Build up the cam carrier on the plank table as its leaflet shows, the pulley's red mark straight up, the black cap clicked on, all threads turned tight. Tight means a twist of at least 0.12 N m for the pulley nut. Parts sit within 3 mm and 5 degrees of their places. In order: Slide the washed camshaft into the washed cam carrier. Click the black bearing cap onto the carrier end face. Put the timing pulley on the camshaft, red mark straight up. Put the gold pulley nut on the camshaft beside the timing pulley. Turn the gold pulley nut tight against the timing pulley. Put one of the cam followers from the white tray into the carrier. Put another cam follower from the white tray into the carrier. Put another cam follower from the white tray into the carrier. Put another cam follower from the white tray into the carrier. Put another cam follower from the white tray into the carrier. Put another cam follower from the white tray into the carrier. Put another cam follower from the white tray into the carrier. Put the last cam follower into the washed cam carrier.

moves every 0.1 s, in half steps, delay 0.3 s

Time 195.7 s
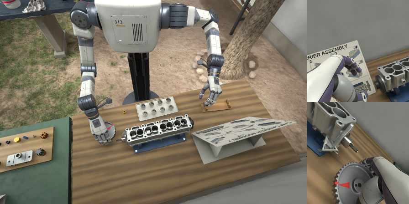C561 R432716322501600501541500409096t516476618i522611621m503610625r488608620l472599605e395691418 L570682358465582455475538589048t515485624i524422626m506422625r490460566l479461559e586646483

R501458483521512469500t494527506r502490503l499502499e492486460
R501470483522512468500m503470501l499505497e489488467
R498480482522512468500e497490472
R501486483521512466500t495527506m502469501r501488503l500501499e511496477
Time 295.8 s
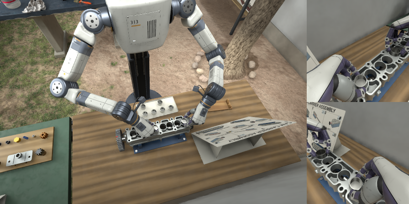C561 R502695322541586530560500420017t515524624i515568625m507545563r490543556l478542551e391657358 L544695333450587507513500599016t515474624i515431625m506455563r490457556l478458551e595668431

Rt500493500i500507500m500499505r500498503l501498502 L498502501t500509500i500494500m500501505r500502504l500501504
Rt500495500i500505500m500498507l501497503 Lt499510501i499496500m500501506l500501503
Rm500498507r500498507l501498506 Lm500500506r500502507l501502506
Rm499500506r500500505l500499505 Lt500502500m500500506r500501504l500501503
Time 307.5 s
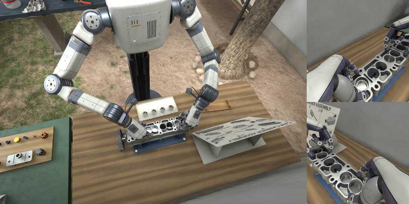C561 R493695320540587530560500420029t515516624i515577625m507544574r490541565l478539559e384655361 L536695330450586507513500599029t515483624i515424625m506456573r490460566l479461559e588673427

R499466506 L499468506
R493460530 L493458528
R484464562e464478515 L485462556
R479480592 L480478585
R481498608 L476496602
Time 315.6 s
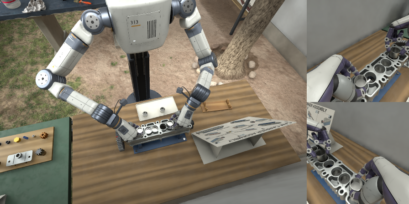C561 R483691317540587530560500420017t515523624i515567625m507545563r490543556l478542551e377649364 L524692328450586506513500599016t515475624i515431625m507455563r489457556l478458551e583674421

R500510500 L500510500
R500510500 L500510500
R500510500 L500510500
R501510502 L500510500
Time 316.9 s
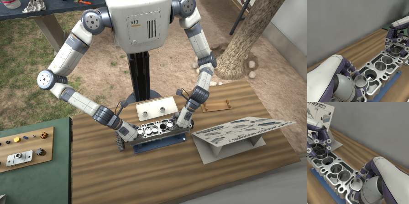C561 R483695317540587530560500420017t514524624i515567625m507545563r490543556l478542551e377651364 L524695328450586506513500599016t516475624i515431625m507455563r489457556l478458551e583675422

Rt501493500i500509500m500499505r500500503l501498503 Lt499509500i500493499m500501505r500502504l501502504
Rt501496500i500507500m500499506r500499504l500499503 Lt499510501i500495500m500500506r500501504l500501503
Ri500505500m499500507r500498507l500499504 Lt499507500m500500506r500502507l501502506
Ri500503500m499500506r500499504l500499502 Lt499503500m500500506r500500504l500500503
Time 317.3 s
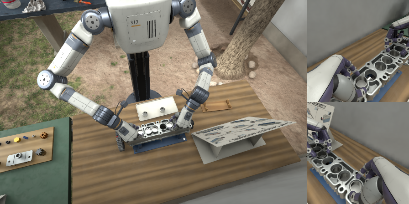C561 R483695317540587530560500420022t514520624i515570625m507545563r490543556l478542551e377651364 L524695327450586506513500599020t516476624i515428626m507455563r489457556l478458551e582675422

Rm500500505r500501503l501498504 Lt498501500i500501500r500500503l500500503
Rr500500502 Lm499501503r500500502l500500502
Rm500500502r500500502 Lm499501502r500500502
Rl500500502 Lt498500500
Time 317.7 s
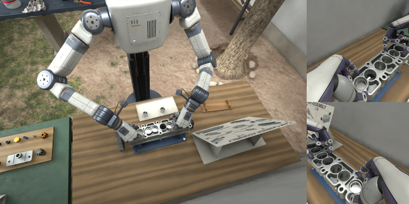C561 R483695317540587530560500420029t515516624i515577625m506544570r490541562l478540555e377651364 L524695328450586506513500599031t516485624i515423626m507456571r490459562l478460557e582675423

Rr500499501 Lr500500501l501500501
Rr500499501 Lt498499500r500501501
Rr500499501 Lt497499500
Ll500501501
R502502499
hold
Lt497498499
Ri500501501
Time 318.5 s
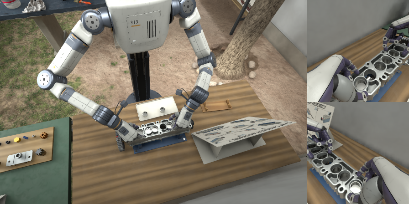C561 R483695317540587530560500420029t515516624i515577625m506544574r490540566l478539559e377651364 L524695328450586506513500599028t515484624i515423626m506457574r490460566l478461560e582675423

hold
R503492501500500500500 L502492499t497500500i500499500
R503478501t500499500 L502476499t497501500
R498464515 L498462513
R488460542i500500499 L489460540t501501500
R479468574 L480468571t502501500
R476484599 L474484596
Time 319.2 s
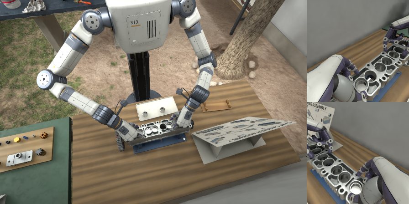C561 R483693317540587530560500420029t515516624i515578626m506544574r490540566l478539559e377650364 L524693327450586506513500599029t513483624i515423626m506457574r490460566l478461560e583675422

R483510606 L474508603
R497538603500498500500 L477536601
R513564590 L483560588502498499500
R524580577500496500500 L489580575
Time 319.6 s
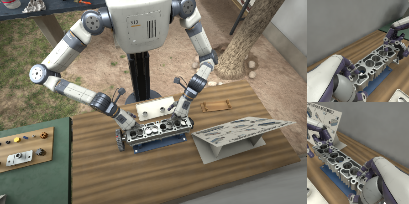C561 R479688331540587529559500420030t515516624i515578625m506544574r490540566l478539559e370646369 L521688341450587506513500599030t514484624i515422626m506457574r490460566l478461560e586675428

R529586567 L494586562501498502500
R529584559500496500500 L494586555501498502500
R526570550 L498572546500498500500
R519550535 L497554533500498500500
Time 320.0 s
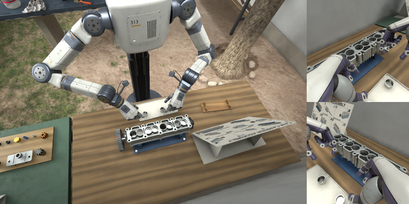C561 R482700348540587530561499421030t515516624i515578625m506544574r490540566l478539559e368650376 L518699358451587506512500599030t514484624i515422626m506457574r490460566l478461560e587678446

R511530522 L498532520
R504514510 L498516508
Re501496494
hold
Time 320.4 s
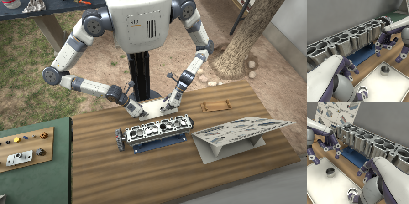C561 R486712357539587531562500421030t515516624i515578625m506544574r490540566l478539559e372660381 L517712366450586505510500599030t514484624i515422626m506457574r490460566l478461560e586679458

hold
R500500500
hold
hold
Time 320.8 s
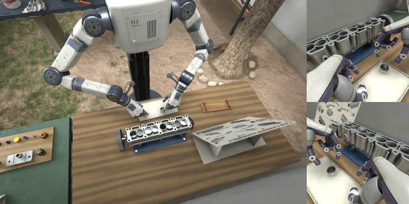C561 R487713358539587530562500421030t515516624i515578625m506544574r490540566l478539559e372661381 L517713366450586505510500599030t514484624i515422626m506457574r490460566l478461560e586679460

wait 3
R500516500 L500516500
R500534500 L500534500
R500548500 L501550502500498500500
R500552500500498500500 L500552500
R500548500 L500548500
R500542500 L500540500
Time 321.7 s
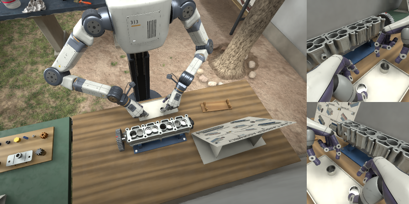C561 R487716358539587531562500421030t515516624i515578625m506544574r490540566l478539559e373662382 L517716366450586505510500599030t514484624i515422626m506457574r490460566l478461560e585679460

R498532501 L500532500
R498526501 L498526501
R500514500 L500516500
hold
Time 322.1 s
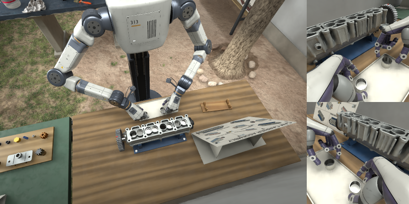C561 R487725358539587531563500422030t515516624i515578625m506544574r490540566l478539559e374665383 L517725366450586505509500600030t514484624i515422626m506457574r490460566l478461560e583680461

hold
hold
R500500500
Rt500505500i500495500 Lt501495500i500505500
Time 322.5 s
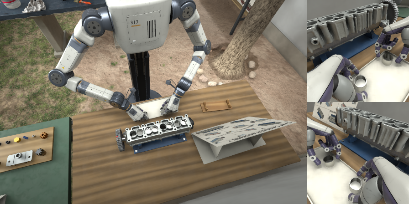C561 R487729358539587531562500422030t515516624i515578625m506544574r490540566l478539559e375666384 L517729366450586505509500600030t514484624i515422626m506457574r490460566l478461560e582681461

hold
Li500505500
Rt500504500i500496500 Lt500496500i500505500
Ri500496500 Li500505500
Rt500503500i500496500 Lt500497500i500506500
Rt500503500i500496500 Lt500497500i500506500
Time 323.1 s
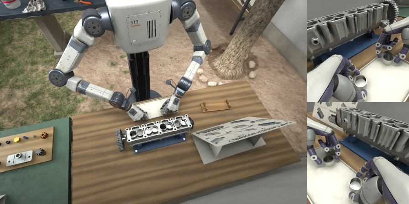C561 R487729358539587531562500422023t515520624i515574625m506544574r490540566l478539559e375666384 L517729366450586505509500600023t515480624i515427626m506457574r490460566l478461560e582681461

Rt500504500i500496500 Lt500499500i500501499
Rt500501500i500499500 Lt500496499i500505498m500500499l501500499
Rt501506499i501494499m500500499r500500499l501500499 Lt501491498i501510497m501500497r500500497l501500497
Rt501512497i501488497m500500497r500500497l501500497 Lt501487497i502513497
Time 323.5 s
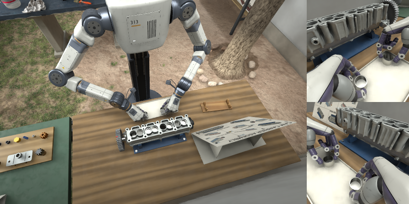C561 R487729358539587531562500422019t515523624i515570625m506544574r490540566l478539559e375666384 L517729366450586505509500600019t515478624i515431626m506457574r490460566l478461560e582681461

Rt501513497i501486496 Lm500500497r500500497l501500497
Rt501514497i501485496m500500497r500500497l501500497 Li501512497m500500497r500500497l501499497
Rm500500497r500500497l501501497 Lt501487497m500500497
Rt501514497i502486497m500500497 Lm500500497r500500497l500500498
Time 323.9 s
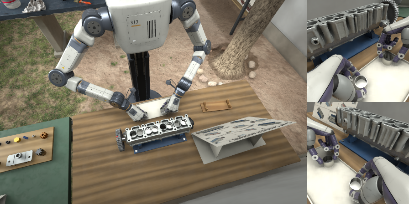C561 R487729358539587531562500422017t515524624i515569625m506544573r490540565l479539558e375666384 L517729366450586505509500600017t515477624i516433625m507457572r490460563l479461558e582681461

Rm500500497r500500497l500500498 Li502513497m500500497r500499497l500500498
Rm500500497r500501497l500500498 Lm500500497l500500498
Lm500500497r500499498l500499498
R500490500m500500497r500501498l500501498 L500490500m500500497r500499498
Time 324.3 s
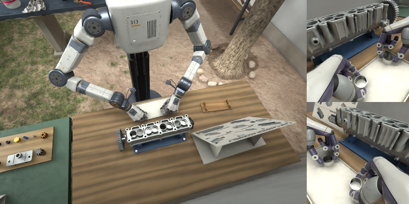C561 R487729358539587531562500422016t515524624i515568625m506544569r490540561l479540554e375666384 L517729366450586505509500600016t515476624i515433625m507457568r490460560l479461555e582681461

R500470500 L500470500
R500442500 L500446500m500499499r500499499l500499499
R500420500m500501498r499501499l500501499 L500424500
R500402500 L498408501
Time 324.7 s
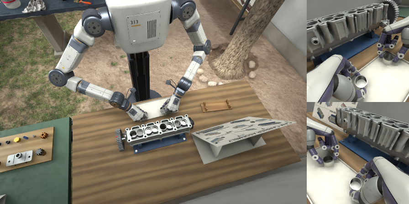C561 R487728358539587531562500422016t515524624i515568625m506544566r490541558l479540552e375666384 L517728366450586505509500600016t515476624i515433625m507457564r490459557l478460552e583681461

R500388500 L500392500m500499499r500499499l500499499
R499382494t500514497r500502499l500501500 L500386496
R495382484 L500384488
R490396461 L499396468
